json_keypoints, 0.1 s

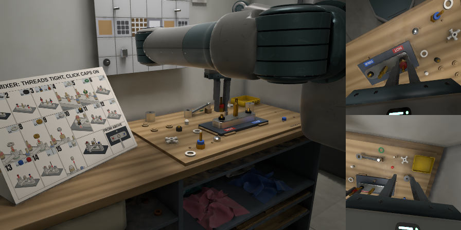R 758 -328 209, 0 0 -100, 5 -100 0, 49. L 588 -81 97, 0 0 -100, 23 97 0, 24. Base. Camera -225 639 398, 81 -50 -29, -53 -85 0
{"right": {"points": [758.5, -328.2, 329.0, 756.2, -293.6, 209.1, 759.9, -362.1, 208.8]}, "left": {"points": [588.1, -81.3, 217.4, 593.3, -59.8, 97.5, 583.1, -102.1, 97.3]}, "base": [0.0, 0.0, 0.000]}

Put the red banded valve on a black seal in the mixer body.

{"right": {"points": [758.7, -328.4, 328.6, 756.5, -294.0, 208.7, 760.2, -362.5, 208.5]}, "left": {"points": [585.1, -85.2, 212.3, 587.2, -75.1, 92.3, 582.9, -95.0, 92.3]}, "base": [0.1, -0.1, 0.000]}
